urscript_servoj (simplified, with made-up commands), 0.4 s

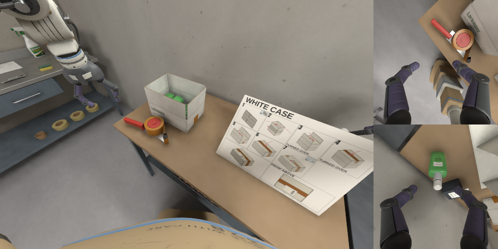R joints 121 70 -126 51 -67 30 -33, 439 -635 192, 45 15 -88, -33 94 0, 78, tips 0 -47 146, 0 47 147. L joints 137 34 -127 96 -76 26 -103, 441 331 280, 16 7 -98, 38 -92 0, 70, tips 0 44 146, 0 -43 146. Torso joints 555. Base. Head 4 48. Camera 97 4 563, 66 5 -75, 7 -100 0
right: servoj([2.1166, 1.2188, -2.2051, 0.8882, -1.1635, 0.5167, -0.5693])
right: rq_move(98)
right: set_thumb([0.000, -0.047, 0.146])
right: set_index([0.000, 0.047, 0.147])
left: servoj([2.3977, 0.5888, -2.2155, 1.6705, -1.3307, 0.4609, -1.7994])
left: rq_move(113)
left: set_thumb([0.000, 0.044, 0.146])
left: set_index([0.000, -0.043, 0.146])
set_torso([0.555])
set_base([0.000, 0.000, 0.0000])
set_head([0.0703, 0.8393])

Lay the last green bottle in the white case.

right: servoj([1.9071, 1.2357, -2.1360, 0.9581, -0.9679, 0.4881, -0.4523])
left: servoj([2.3972, 0.5882, -2.2157, 1.6697, -1.3306, 0.4611, -1.7997])
left: rq_move(114)
